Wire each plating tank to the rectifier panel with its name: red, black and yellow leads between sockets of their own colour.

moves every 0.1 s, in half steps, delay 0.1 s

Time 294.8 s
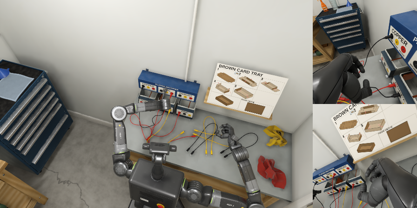C554 R586810424429542557563501578010t517529606i518564608m506543574r490540566l478539559e625836316 L490845491515590542597495476010t518471606i518436608m507457574r490460566l478461559e435792441

L602564443504540499500
L602562443504540499500
L602564443504538499500
L602564446506538500500
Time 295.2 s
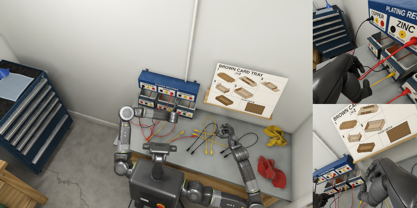C554 R586810424429542557563501578010t517529606i518564608m506543574r490540566l478539559e625836316 L511858480525588539588497452010t518471606i518436608m507457574r490460566l478461559e447795443

L599564446504538499500
L599564446504538499500
L593568448504536499500
L583574455504532499500
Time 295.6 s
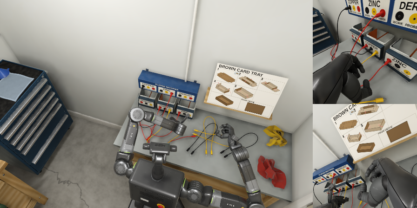C554 R586810424429542557563501578010t517529606i518564608m506543574r490540566l478539559e625836317 L531871470534587535573499432010t518471606i518436608m507457574r490460566l478461559e462800443

L557578468501524499500e546574518
L529574482501514499500e523588528
L507560493e509572525
L500538497
